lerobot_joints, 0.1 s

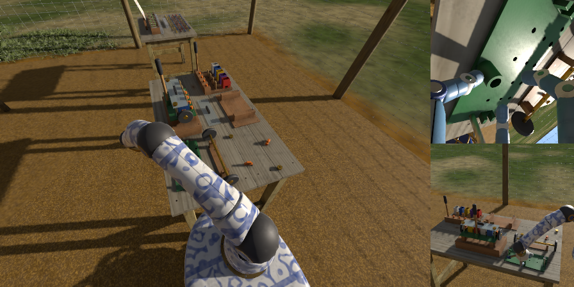R joints -31 60 -2 71 -27 72 140, 545 141 62, -7 -57 -82, -9 -81 58, 55, tips 0 -36 147, 31 18 147, -30 18 147. Torso joints 581. Base. Camera 12 123 781, 60 -23 -77, -36 -93 0
{"j1.pos": -31.1, "j2.pos": 60.5, "j3.pos": -2.5, "j4.pos": 71.4, "j5.pos": -27.1, "j6.pos": 72.5, "j7.pos": 139.8, "grip.pos": 39, "thumb_x.pos": 0.0, "thumb_y.pos": -35.5, "thumb_z.pos": 146.8, "index_x.pos": 30.8, "index_y.pos": 18.0, "index_z.pos": 146.9, "middle_x.pos": -30.4, "middle_y.pos": 17.8, "middle_z.pos": 146.8, "t1.pos": 581.0, "forward.pos": 0.0, "left.pos": 0.0, "turn_left.pos": 0.0}

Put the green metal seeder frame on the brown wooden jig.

{"j1.pos": -31.2, "j2.pos": 62.5, "j3.pos": -2.7, "j4.pos": 71.0, "j5.pos": -27.1, "j6.pos": 70.8, "j7.pos": 140.5, "grip.pos": 31, "thumb_x.pos": 0.0, "thumb_y.pos": -30.3, "thumb_z.pos": 146.8, "index_x.pos": 25.8, "index_y.pos": 15.0, "index_z.pos": 146.9, "middle_x.pos": -25.4, "middle_y.pos": 14.9, "middle_z.pos": 146.8, "t1.pos": 581.0, "forward.pos": 0.0, "left.pos": 0.1, "turn_left.pos": 0.0}
